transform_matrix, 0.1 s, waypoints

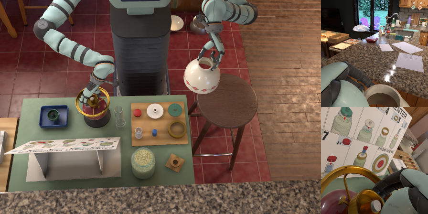R 529 -239 168, 0 0 -100, 56 -83 1, 48, tips 11 9 104, 17 70 105, 3 69 105. L 559 224 466, 50 -52 -70, -72 -69 0, 33, tips 12 -7 104, 12 -69 105, 5 -38 52. Base. Camera 1219 -41 1432, -45 7 -89, 8 100 4
right matrix: 0.829 0.560 0.003 0.529 0.560 -0.829 -0.004 -0.239 0.000 0.005 -1.000 0.168; gripper: 0.048; thumb: 0.011 0.009 0.104; index: 0.017 0.070 0.105; middle: 0.003 0.069 0.105
left matrix: 0.485 -0.720 0.497 0.559 -0.502 -0.694 -0.516 0.224 0.717 0.001 -0.697 0.466; gripper: 0.033; thumb: 0.012 -0.007 0.104; index: 0.012 -0.069 0.105; middle: 0.005 -0.038 0.052
base: 0.000 0.000 0.000

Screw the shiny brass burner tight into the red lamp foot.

right matrix: 0.826 0.563 0.000 0.529 0.563 -0.826 -0.006 -0.241 -0.004 0.005 -1.000 0.170; gripper: 0.049; middle: 0.003 0.070 0.105
left matrix: 0.484 -0.722 0.495 0.560 -0.503 -0.692 -0.518 0.224 0.716 0.002 -0.698 0.466; gripper: 0.018; thumb: 0.014 -0.036 0.099; index: 0.015 -0.040 0.098; middle: 0.005 -0.037 0.053
base: 0.000 0.000 -0.001
